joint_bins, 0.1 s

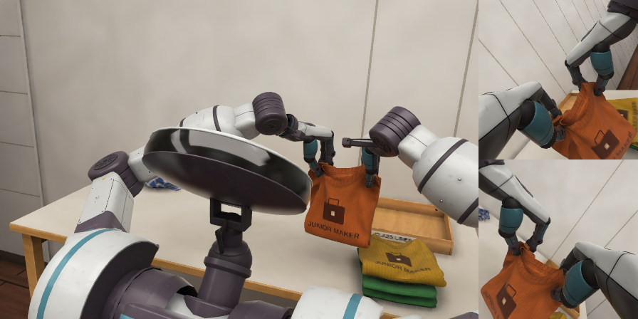R joints 130 48 -61 116 60 -80 49, 783 -123 1109, 34 8 -94, 91 24 34, 4, tips 21 41 154, 29 66 155, 6 63 156. L joints 132 39 -65 109 64 -71 42, 795 6 1110, 30 -17 -94, -82 46 -35, 3, tips 22 -42 154, 31 -67 155, 5 -64 156. Torso joints 238. Base. Camera -357 -263 1487, 87 40 -30, 42 -91 3

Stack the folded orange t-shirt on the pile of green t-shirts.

128 128 128 128 128 128 128 0 128 128 128 128 128 128 128 128 128 128 128 128 128 128 128 128 0 128 128 128 128 128 128 128 128 128 128 126 120 128
